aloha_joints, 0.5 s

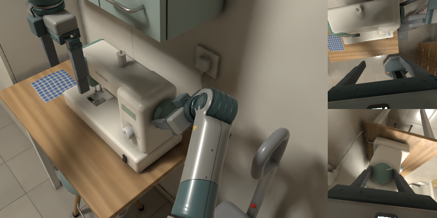R joints 54 2 -30 69 -119 83 -58, 754 91 224, 13 70 -70, -98 0 -19, 75. L joints 107 45 -89 109 105 -98 65, 557 232 398, 0 0 -100, 0 -100 0, 128. Torso joints 745. Camera 334 -346 847, 48 52 -70, 73 -68 0
[1.865, 0.783, -1.561, 1.900, 1.838, -1.706, 1.136, 1.00, 0.950, 0.035, -0.524, 1.208, -2.076, 1.451, -1.011, 0.59, 0.745]

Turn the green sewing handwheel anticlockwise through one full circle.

[1.865, 0.783, -1.561, 1.897, 1.838, -1.707, 1.134, 1.00, 0.724, 0.118, -0.583, 1.573, -2.352, 1.072, -1.224, 0.51, 0.744]
